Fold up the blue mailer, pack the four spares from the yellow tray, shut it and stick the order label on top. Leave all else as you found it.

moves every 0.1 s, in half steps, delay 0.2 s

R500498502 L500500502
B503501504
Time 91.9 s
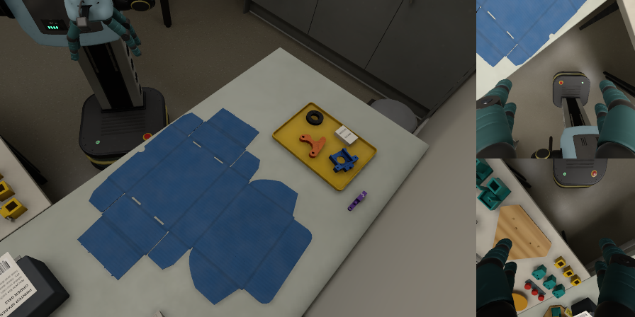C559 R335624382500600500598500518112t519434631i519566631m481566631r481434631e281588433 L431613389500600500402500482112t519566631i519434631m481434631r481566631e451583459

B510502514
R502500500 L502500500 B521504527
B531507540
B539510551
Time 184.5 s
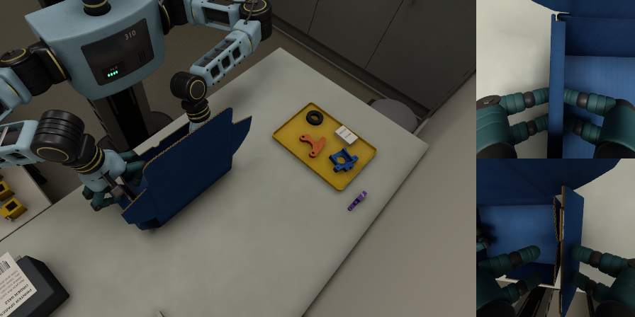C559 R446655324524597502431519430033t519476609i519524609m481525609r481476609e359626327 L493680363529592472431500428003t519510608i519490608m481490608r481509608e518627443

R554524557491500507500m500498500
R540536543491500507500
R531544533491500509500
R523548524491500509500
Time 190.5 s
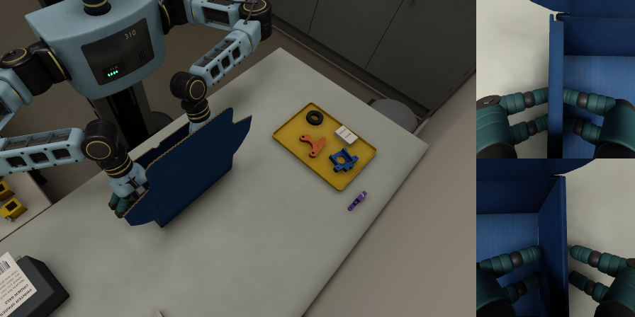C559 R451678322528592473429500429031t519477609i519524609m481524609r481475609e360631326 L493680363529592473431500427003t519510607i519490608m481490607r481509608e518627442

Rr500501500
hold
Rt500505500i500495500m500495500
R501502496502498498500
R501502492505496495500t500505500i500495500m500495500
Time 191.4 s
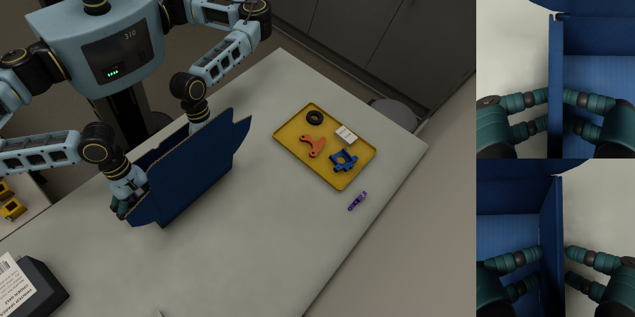C559 R451678321531591474430503428023t519479610i519518609m481518609r481475609e359632326 L492680363530592473432500427003t519510607i519490608m481490607r481509608e518627442

Ri500495500m500495500r500501500
Ri500495500m500501500
R500502498t500503498i500497498m500497498r500504498
R500504500t500508495i500492493m500491493r500512494
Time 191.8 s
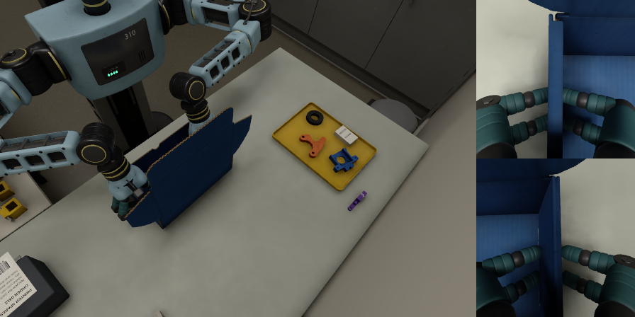C559 R451678320531591474431503428019t519478610i519513610m481513610r481475610e358632327 L492680363530592473432501427003t519510607i519490608m481490607r481509608e518627442

Rt500512492i500486488m500484488r500518489
Rt500512492i500485487m500484487r500519488
Ri500487489m500486489r500516489
Rt500509494i500489491m500488491r500514490
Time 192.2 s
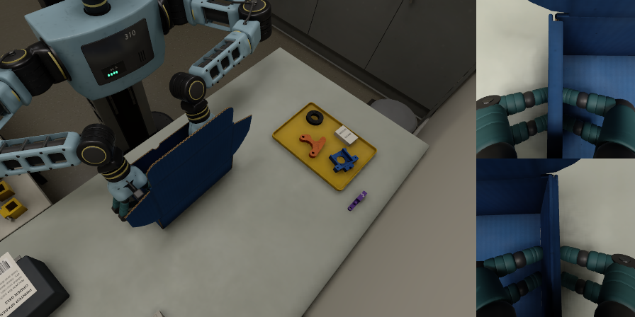C559 R451679320531592474430503428012t519481608i519510607m481511607r481479608e358632327 L492680363530592473432501427003t519510607i519490608m481490607r481509608e518627442

hold
hold
R502500500498498498500
R502502498496496499500
R502504498496496501500
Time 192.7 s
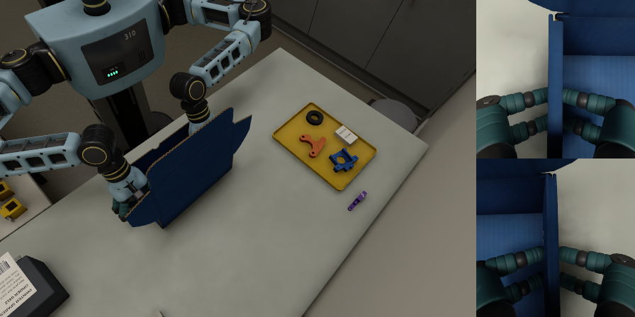C559 R451679320530592474430502428010t519483607i519509606m481510607r481480608e358632326 L492680363530592473432500427003t519510607i519490608m481490607r481509608e518627442

R502506500496498501500
R502506500496500501500
R502508500496500501500
R504510503496500501500
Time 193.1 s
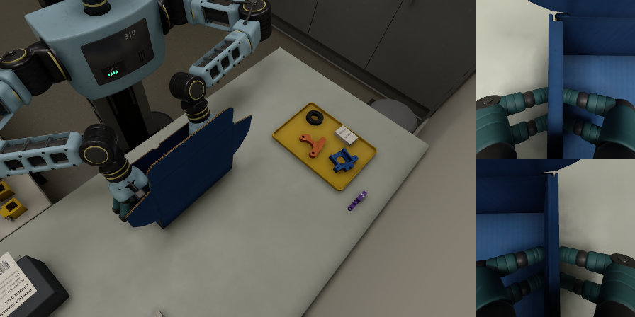C559 R451679320529592473431500427009t519483607i519508606m481509606r481481608e359632326 L493680363530592473432500427003t519510607i519490608m481490607r481509608e518627442

R504510503493500503500t500507495i500490493m500490493
R504512503
R504512503493498503500
R505514505
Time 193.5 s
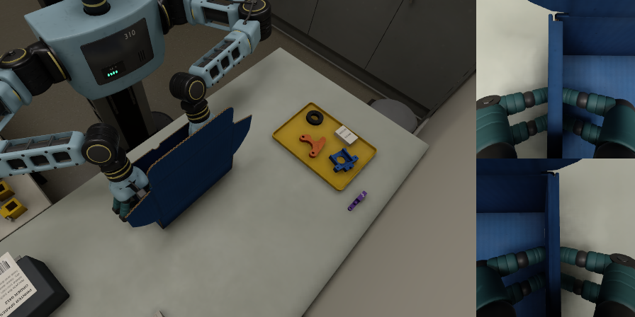C559 R451680319526592471431497427008t519484607i519508606m481508606r481482607e360632326 L493680363530592473432501427003t519510607i519490608m481490607r481509608e518627442

R505514505493500503500
R505516505491500503500i500490492m500490492r500511492
R505518505491500503500r500510492
R505520505491500503500m500491492
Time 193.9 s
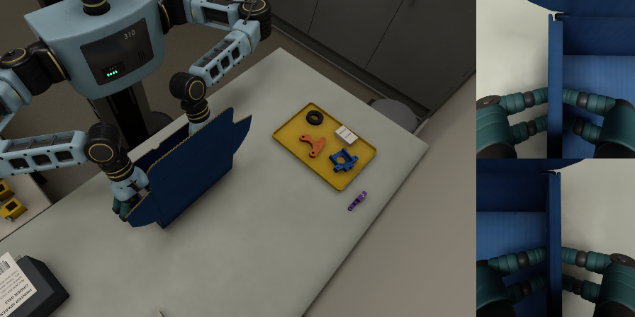C559 R450680319525592470432495427007t519485606i519508605m481507606r481483607e361631326 L493680363530592473432500427003t519510607i519490608m481490607r481509608e518627442

R507522507491500503500
R507522507491500503500r500507495 Li500514489m500514487r500487488
R507524507491498503500m500492493
hold
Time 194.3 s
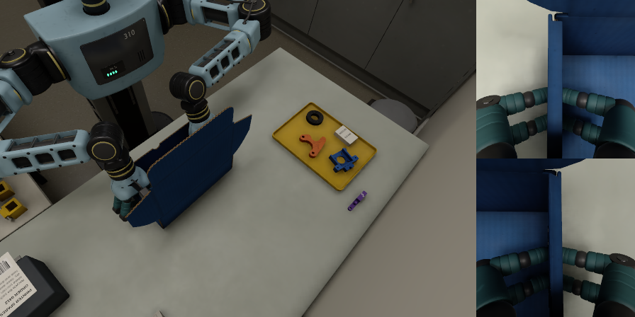C559 R450680319523592467432491428005t519487606i519507605m481506605r481486605e363631326 L493680363530592473432501427003t519509607i519490608m481490607r481509608e518627442

hold
hold
R509526508494500499500t500502497i500492495m500493495r500505496
R509528508496500497500t500501498i500494496m500495496r500503497
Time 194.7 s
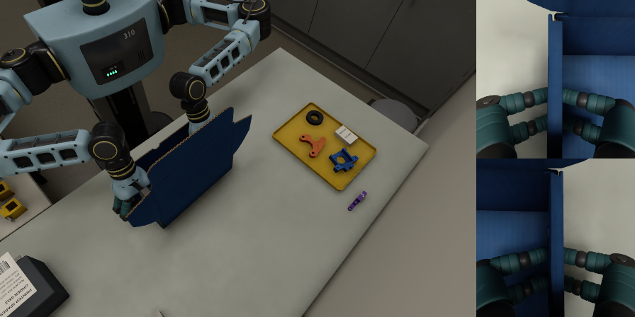C559 R450680319522592467432490427005t519487606i519507605m481506605r481486605e363631326 L493680363530592473432500427003t519509607i519490608m481490607r481509608e518627442

R509530508t500500499i500495498m500497498r500501499
R509530506499498496500t500499499i500496498m500498498r500500499
R509530506499498496500t500499500i500497499m500498499r500499500
R507530505499500496500t500499500i500497500m500498500r500498500
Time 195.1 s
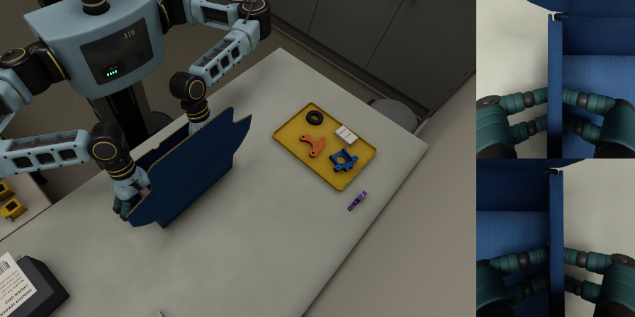C559 R451680319523592467432491427006t519486606i519508605m481507605r481486606e363631326 L493680363530592473432500427003t519509607i519490608m481490607r481509608e518627442

R507528505t500499500i500497501m500499501
R508528503498500498500r500498501
Rt500499500i500497500
hold
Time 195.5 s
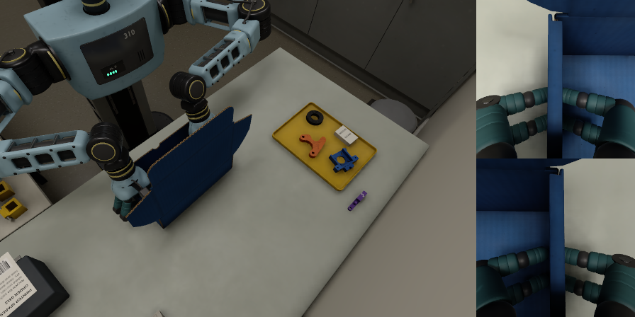C559 R451680319524592469432493427009t519485607i519509605m481509605r481484606e362632326 L493680363530592473432500427003t519509607i519490608m481490607r481509608e518627442

hold
Ri500497500r500499500
Rm500498500
hold
R506524503t500498501i500501501m500501501r500499501
R506522503t500496502i500507503m500507503r500497502
Rt500495502i500511503m500511503r500496502
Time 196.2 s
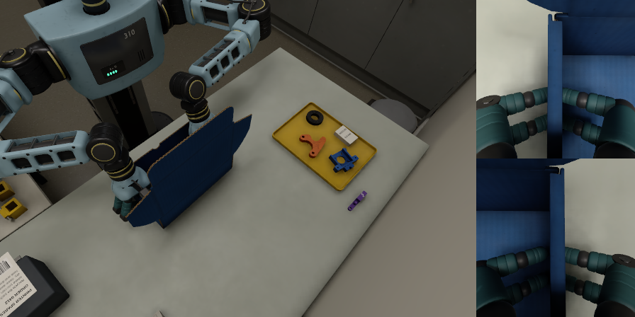C559 R451680320525592469432494427010t519484607i519510606m481509606r481482606e362632326 L493680363530592473432500427003t519509607i519490608m481490607r481509608e518627442

Ri500510503m500511503r500497502
hold
R502518498
R502522498496500497500i500501500m500501500
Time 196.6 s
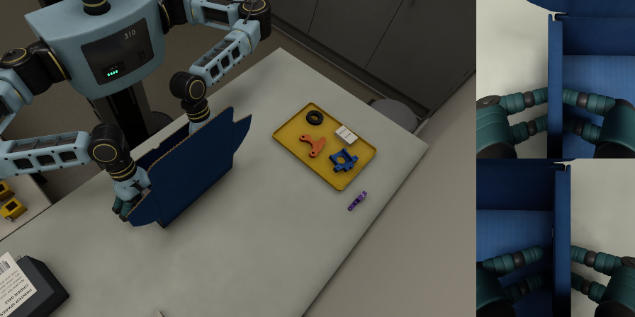C559 R452681320525592470433494426025t519479609i519520609m481519609r481479608e363632326 L493680364530592473432500427003t519509607i519490608m481490607r481509608e518627442

R500524498497500495500
hold
R501524496497502495500
hold
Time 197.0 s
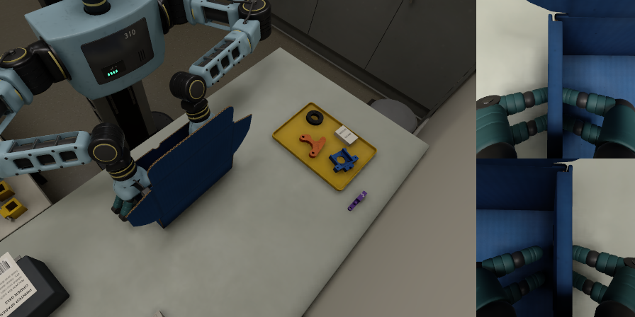C559 R452681320525592470433494426027t519479609i519521609m481521609r481479609e363632326 L493680364530592473432500427003t519509607i519490608m481490607r481509608e518627442

hold
Lt500494496i500511492m500511491r500489492
Lt500498499i500504498m500504498r500496498
Lt500501500i500499500m500499500r500501500
Lt500503500i500497500m500497500r500503500
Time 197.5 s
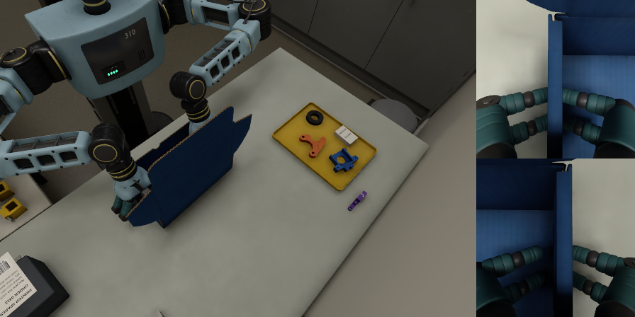C559 R452681320525592471432495427027t519479609i519521609m481521609r481479609e363632326 L493680364530592473432500427004t519510608i519490608m481490608r481510608e518627442

Lt500505499i500495499m500495499r500505499
Lt500513500i500487500m500487500r500514500
Lt500512501i500486500m500487501
Li500491500m500491501r500509500
Lt500503501i500497500r500503500
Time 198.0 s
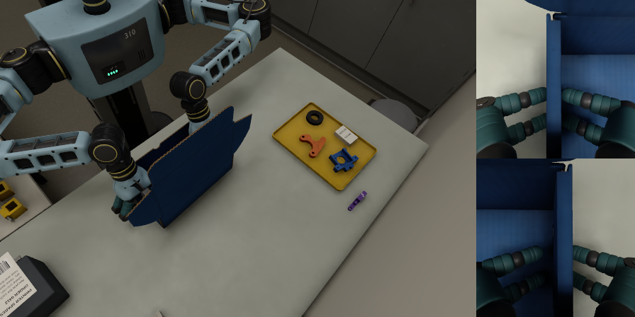C559 R452681320524593471432495427027t519479609i519521609m481521609r481479609e363632326 L492680364530592473431500427012t519514607i519486608m481486608r481513608e518627442

hold
R499516496
R498478498
R496432499 L500500498
R495388503 L500464502
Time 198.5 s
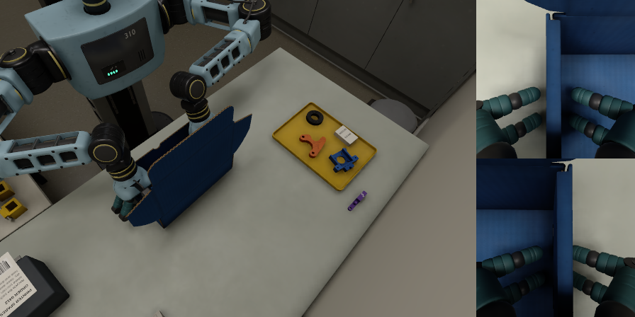C559 R452681320524593471432495427027t519479609i519521609m481521609r481479609e363632326 L492680364529592473431500427032t519524609i519476609m481476609r481524609e518627442

R492368509e499454508 L497424506
R494398509e501462506 L498388510
R495440507 L505378519498496498500
L529394535498492498500
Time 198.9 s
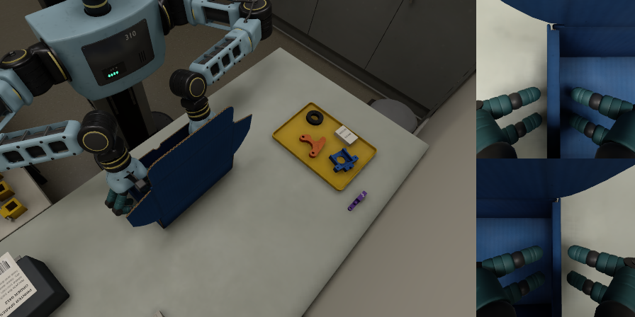C559 R451668320526591469432495427027t519479609i519521609m481521609r481479609e362628326 L493676363529592472431500428032t519524609i519476609m481476609r481524609e518625443

L556418554497486495500
L578444571497484495500
L590462581497482493500
L596472586497480493500
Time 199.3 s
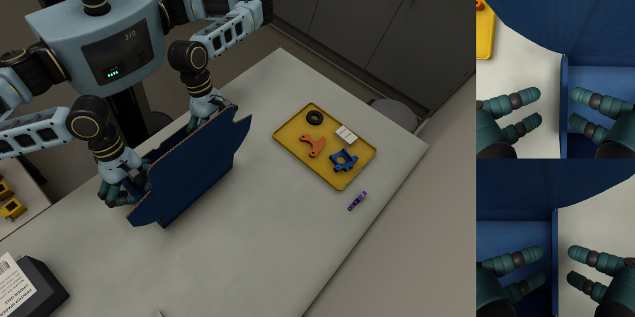C559 R450661320527591469432495427027t519479609i519521609m481521609r481479609e362625327 L496659368531591472434500425032t519524609i519476609m481476609r481524609e518618448

L598476586497478491500
L600478587497478491500
L600478587495478491500e511508597
L600478587495478493500
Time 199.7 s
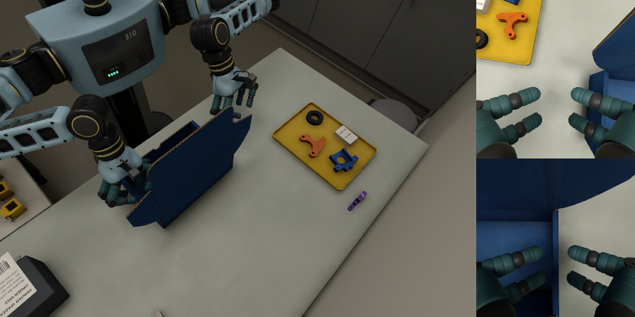C559 R451660321527591469432495427027t519479609i519521609m481521609r481479609e362625327 L511653381537589474442500419032t519524609i519476609m481476609r481524609e523618463

L599478589495478493500
L600478587497478493500
L594480582497478491500
L567484559
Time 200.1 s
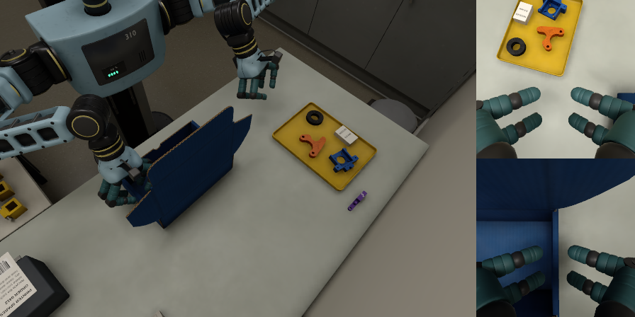C559 R451661321527591469432495427027t519479609i519521609m481521609r481479609e362625327 L527649394544587476452500412032t519524609i519476609m481476609r481524609e524620479

L537492534
L514496514
hold
hold
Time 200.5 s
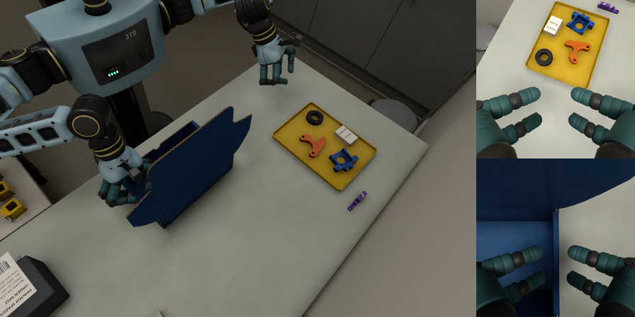C559 R451660321526591469432495427027t519479609i519521609m481521609r481479609e362625327 L540646405548585479460500408032t519524609i519476609m481476609r481524609e524623488

hold
hold
hold
R498498500 L498498502
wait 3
Li500500501m500500501r500501501
Lt500505507i500495507m500495507r500505507
Lt500517517i500482518m500482518r500518518
Lt500531521i500468521m500468521r500532521
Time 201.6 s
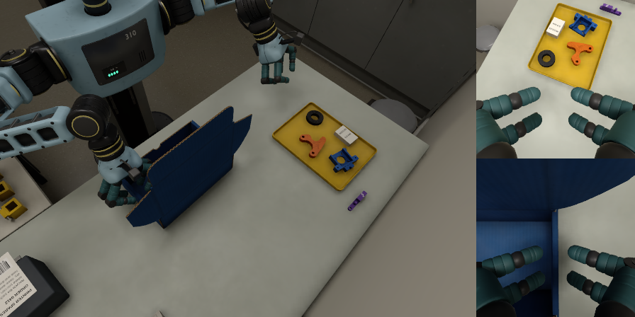C559 R451660321526591469432495427027t519479609i519521609m481521609r481479609e362625327 L540646405549585479460500408032t519524609i519476609m481475609r481524609e524623489

Lt500534515i500467516m500468516r500533516
Lt500523507i500473507m500473507r500527507
Lt500510501
Lt500505500
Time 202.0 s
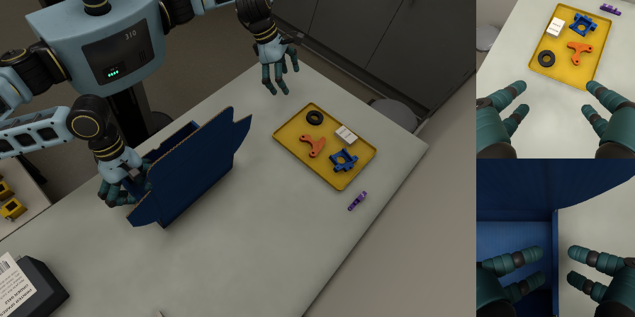C559 R451660321526591469432495427027t519479609i519521609m481521609r481479609e362625327 L540646405549585479460500408076t519547629i519455628m481454628r481545628e524623489

Lt500503499
Rt500500501
Rt500495507i500505507m500505507r500494507
Rt500482518i500519518m500519518r500481518
Rt500467521i500535522m500535522r500465522
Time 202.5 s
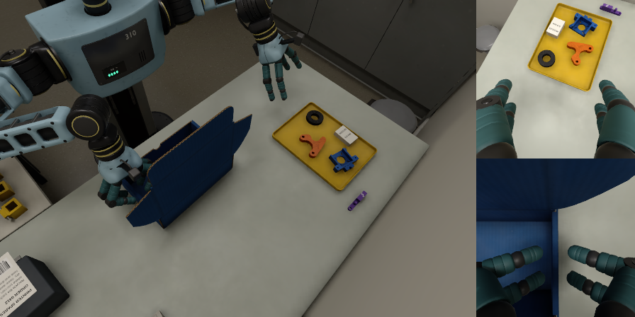C559 R451660321526591469432495427027t519479609i519521609m481521609r481479609e362625327 L540646405549585479460500408112t519566631i519434631m481434631r481566631e524623489

Rt500464515i500535516m500535516r500465516
Ri500529506m500529506r500471506
hold
Rt500494499
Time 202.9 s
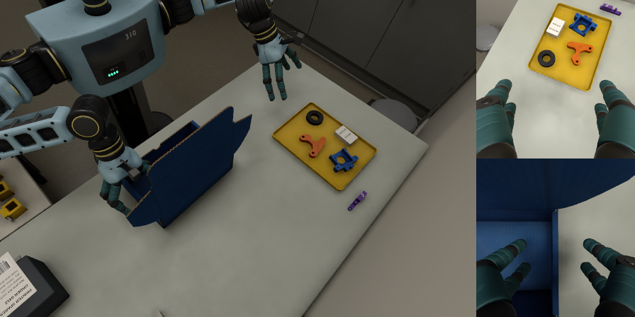C559 R451660321526591469432495427073t519454629i519544629m481544629r481456628e362625327 L540646405549585479460500408112t519566631i519434631m481434631r481566631e524623489

Rr500497500
L498498502
R498492502e502492500 L498492502e500490498
R498480502e502480500 L498480502e500478498
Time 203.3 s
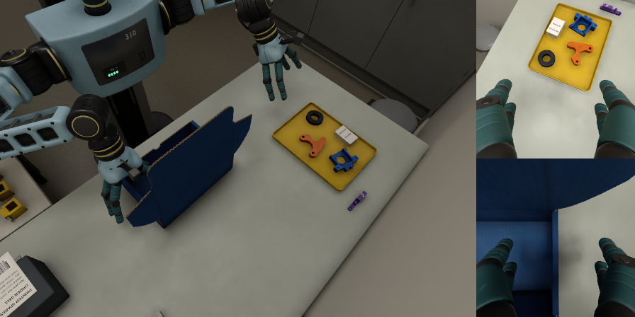C559 R451660321526591469432495427112t519435631i519566631m481566631r481434631e362625327 L540646405549585479460500408112t519566631i519434631m481434631r481566631e524623489

R498464502e502464500 L498464502e500462498
R498450502e502452500 L498450502e500450498
R498436502e504442501 L498436502e501440496
R498426500e504436501 L498426502e499436494
